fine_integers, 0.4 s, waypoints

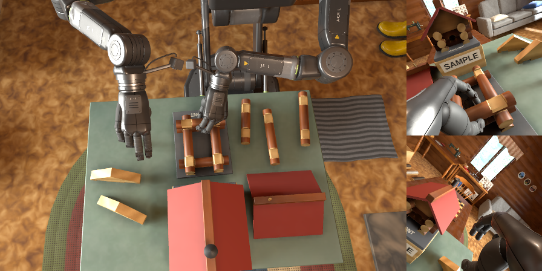R 575 -340 1083, 33 -7 -94, 94 6 33, 45, tips 15 17 124, 23 77 125, 6 76 125, -10 41 66, -21 39 59. L 425 -196 846, 10 -36 -93, -99 -1 -10, 24, tips 15 -26 124, 23 -65 125, 6 -65 125, -10 -43 56, -22 -41 51. Base. Camera 854 -219 1850, -36 3 -93, 7 100 0
57456,-33974,108318,19510,20530,2587,4476,1524,1686,12434,2349,7691,12520,587,7632,12520,-966,4070,6560,-2104,3912,5931,42550,-19554,84620,20500,-20697,4960,2401,1452,-2619,12402,2343,-6516,12500,643,-6523,12514,-1002,-4322,5556,-2185,-4145,5091,0,0,0

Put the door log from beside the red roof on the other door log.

57464,-33972,108316,19511,20532,2584,4135,1532,1863,12421,2350,7491,12520,587,7523,12520,-968,4071,6564,-2110,3911,6013,42606,-19541,84510,20500,-20696,4941,2862,1456,-2357,12396,2377,-6804,12512,627,-6782,12550,-1015,-4351,5532,-2145,-4144,5094,-1,-3,-1
